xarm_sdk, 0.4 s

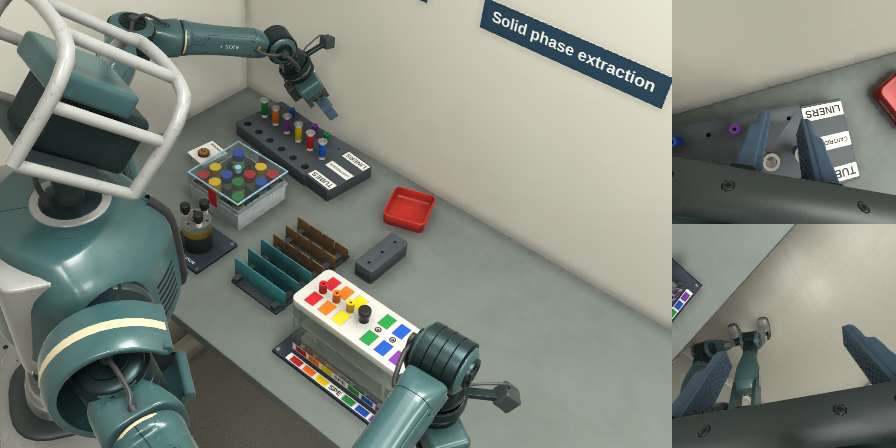R 381 -380 277, 0 0 -100, 0 -100 0, 110. L 572 550 134, 54 0 -84, 2 -100 1, 28. Base. Camera 59 -855 1188, 27 68 -68, 95 -32 6
right.set_servo_cartesian([381.2, -380.3, 276.6, 179.8, -0.1, 0.0])
right.set_gripper_position(850)
left.set_servo_cartesian([572.4, 549.7, 133.8, 179.5, -33.0, 1.3])
left.set_gripper_position(214)
base.move(0.0, 0.0, 0.0)

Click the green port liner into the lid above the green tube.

right.set_servo_cartesian([381.5, -380.4, 276.6, 179.8, -0.1, 0.0])
left.set_servo_cartesian([578.0, 570.5, 82.5, 179.4, -33.0, 2.2])
base.move(0.1, -0.1, 0.0)
